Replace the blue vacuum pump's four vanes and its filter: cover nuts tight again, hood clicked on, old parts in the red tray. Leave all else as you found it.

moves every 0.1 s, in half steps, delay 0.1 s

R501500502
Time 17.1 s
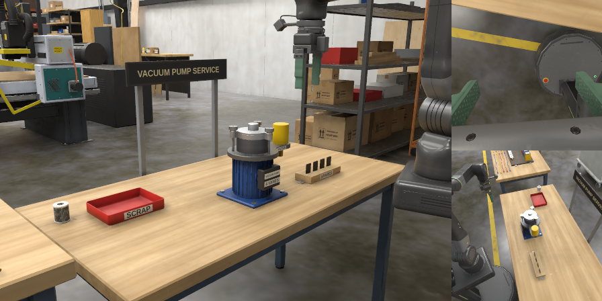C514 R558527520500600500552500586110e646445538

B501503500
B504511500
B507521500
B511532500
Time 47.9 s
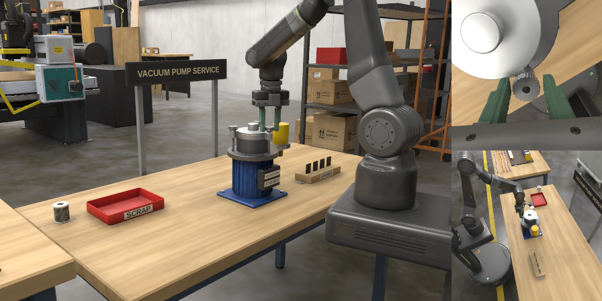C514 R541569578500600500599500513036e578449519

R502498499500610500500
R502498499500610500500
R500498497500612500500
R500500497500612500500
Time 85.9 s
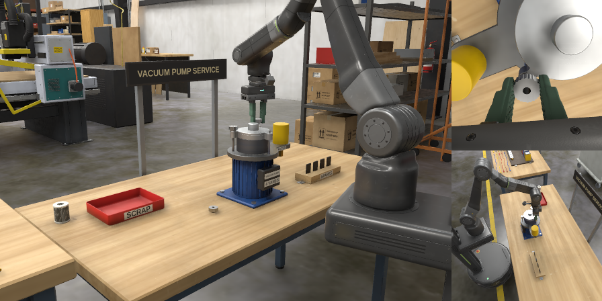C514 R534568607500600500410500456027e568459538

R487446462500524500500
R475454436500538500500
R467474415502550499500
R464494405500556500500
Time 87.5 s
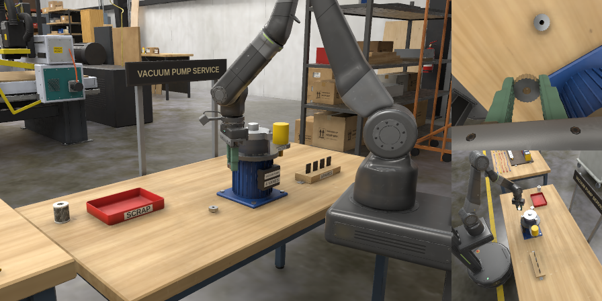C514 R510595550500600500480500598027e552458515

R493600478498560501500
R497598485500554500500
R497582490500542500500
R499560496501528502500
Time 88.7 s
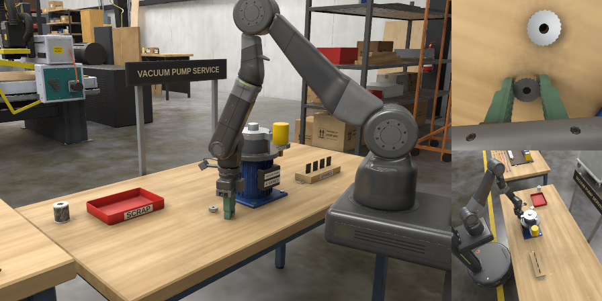C514 R508629545500600500534500594039e525482522

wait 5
R501498502
hold
hold
hold
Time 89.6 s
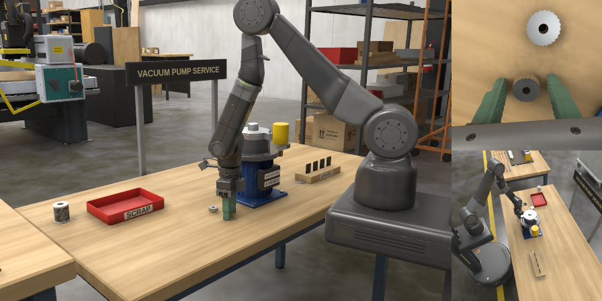C514 R508629545500600500534500594046e525482522

R503476500500504500500
R503452500500514500500
R501430502501536502500
R502416503500560500500
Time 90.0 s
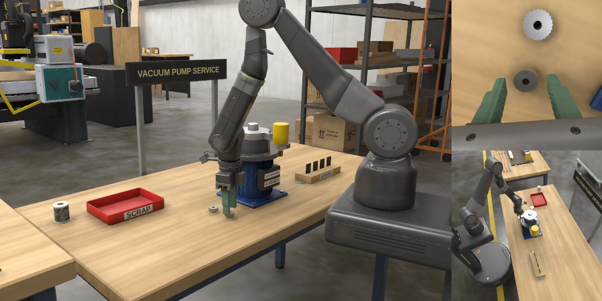C514 R508622545500600500541500591046e528478521

R502410506500576500500
R502412509500584500500
R501418512500586500500
R502422513500586500500
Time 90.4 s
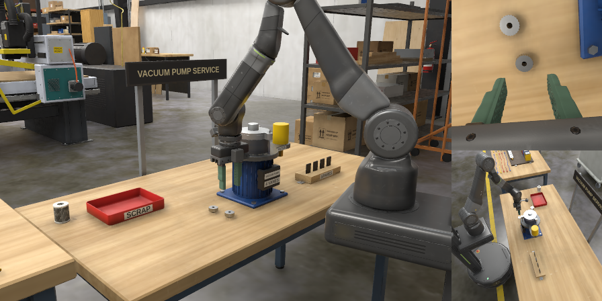C514 R508603547500600500584500554046e541465517

R502426516500588500500
R504430519500588500500
R504432522500588500500
R503434525500586500500
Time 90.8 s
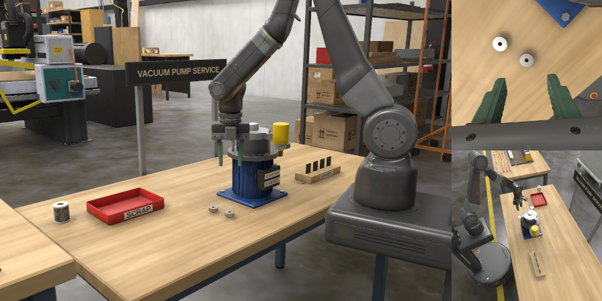C514 R509587551500600500600500491046e553457514

R504436529500586500500
R503438535500588500500
R504442539500588500500
R506444545500588500500
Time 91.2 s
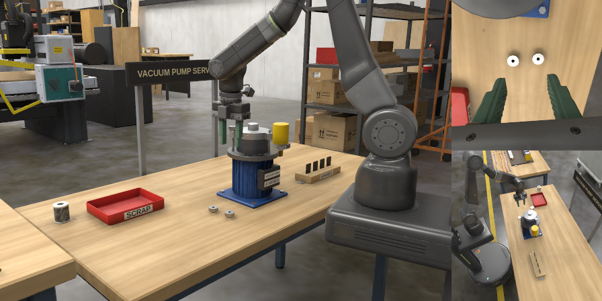C514 R509574558500600500574500432046e561453513

R506448552502586499500
R507452560502586499500
R507460570500588500500
R508472578500586500500
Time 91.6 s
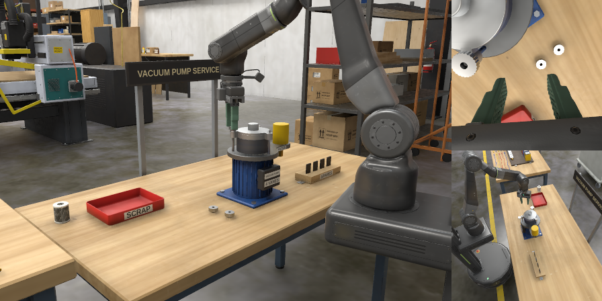C514 R510563570500600500517500401046e565452516

R509494580500578500500
R506514572503566500500
R506528545502544499500
R502532516500520500500
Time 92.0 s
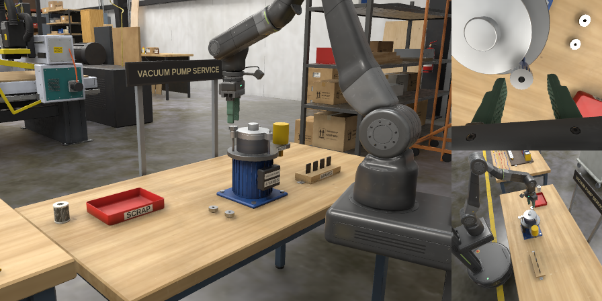C514 R512563586500600500464500407046e563455524

R501532502501506502500
R502530499503502500473
R500518497
R500504497500498500500
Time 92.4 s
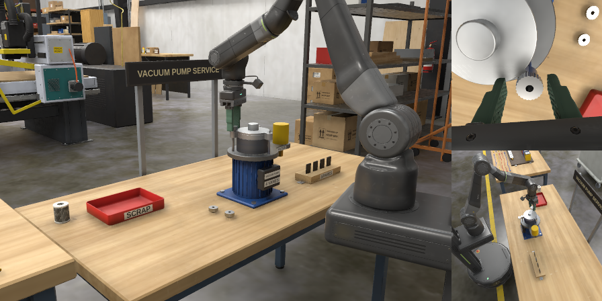C514 R512570587500600500458500409046e560458528

hold
hold
hold
hold
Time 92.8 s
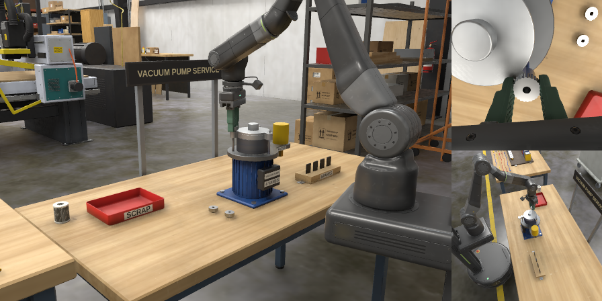C514 R512570587500600500459500409027e560458528

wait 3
R504498502500454500500
R504498502500408500500
R504498502500390500500
R504498502500388500500
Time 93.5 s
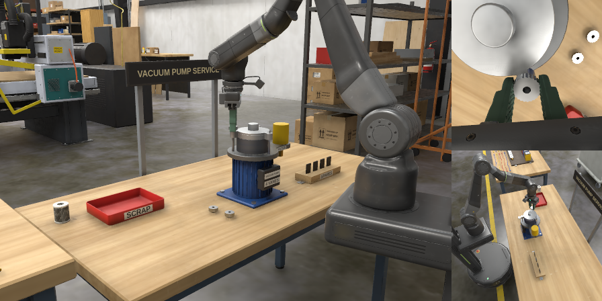C514 R512570587500600500501500400027e560458528

R504498502500388500500
R504498502500388500500
R504498502500388500500
R504498502500388500500
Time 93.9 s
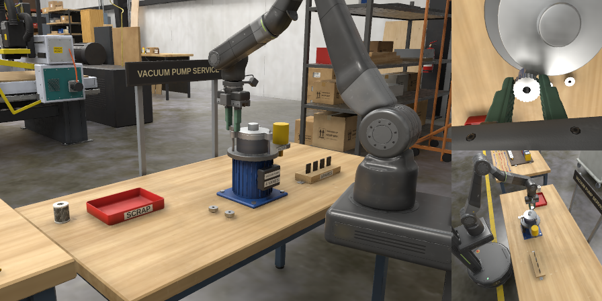C514 R512570587500600500574500433027e560458528

R504498502500388500500
R504498502500388500500
R502498503500386500500
R502498503500386500500
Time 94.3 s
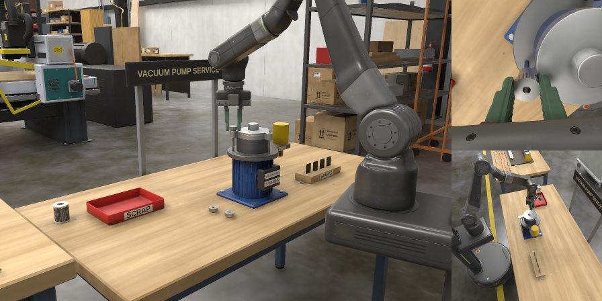C514 R512570587500600500600500510027e560458528

R502498503500388500500
R502498503500388500500
R502498503500388500500
R502498503500388500500
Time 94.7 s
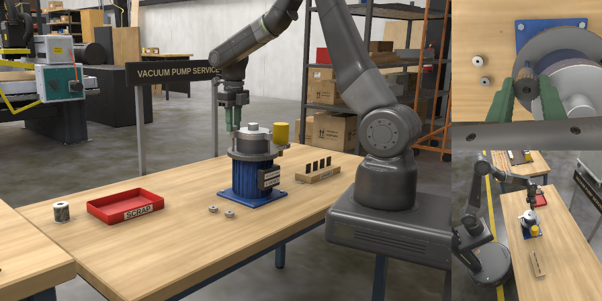C514 R512570587500600500560500580027e560458528

R502498503500388500500
R502498503500388500500
R502498503500386500500
R504498502500386500500
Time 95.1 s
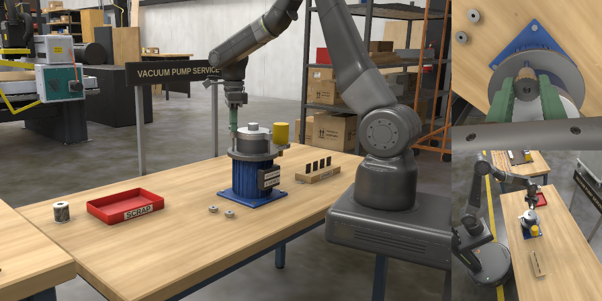C514 R512570587500600500481500598027e560458528

R504498502500388500500
R504498502500388500500
R504498502500388500500
R504498502500388500500
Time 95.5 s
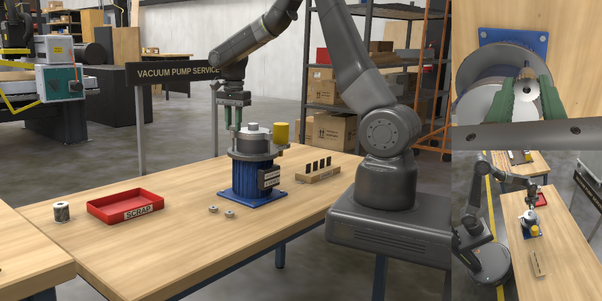C514 R512570587500600500415500552027e560458528

R504498502500388500500
R504498502500388500500
R504498502500386500500
R504498502500394500510
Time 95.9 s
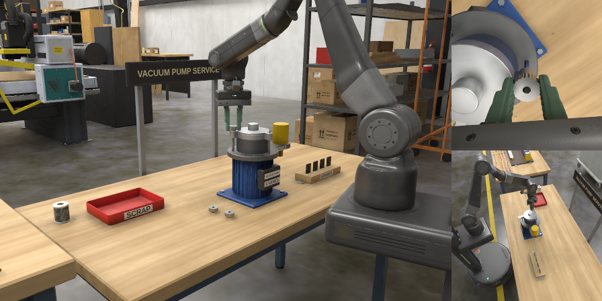C514 R512570587500600500404500473027e560458528

R504498502500434500500
R504498502500476500500
hold
hold
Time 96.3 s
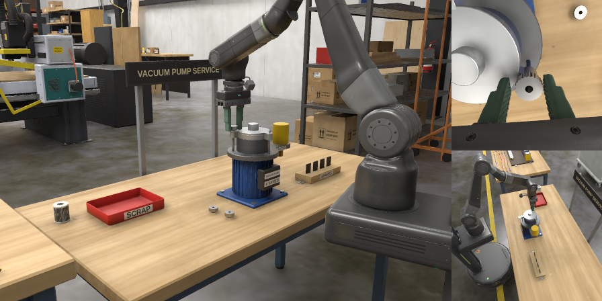C514 R512570587500600500422500437037e560458528

hold
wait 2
R499498496
hold
hold
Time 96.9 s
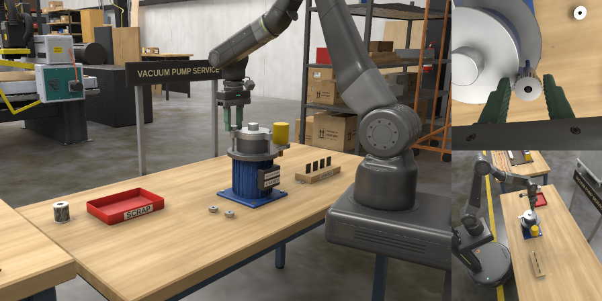C514 R512570587500600500422500437037e560458528

hold
R502500499500546500500
R502500499502592499500
R502498499502610499500
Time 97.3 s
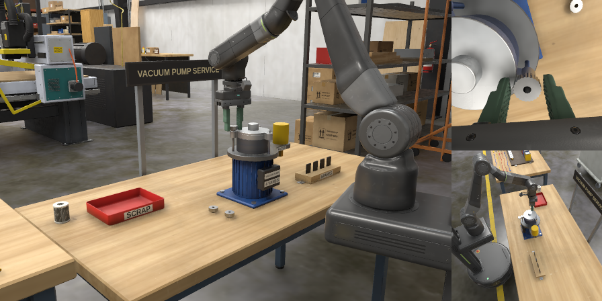C514 R512570587500600500410500457037e560458528

R502498496500610500500
R503498498500612500500
R502498499500612500500
R502498499500612500500
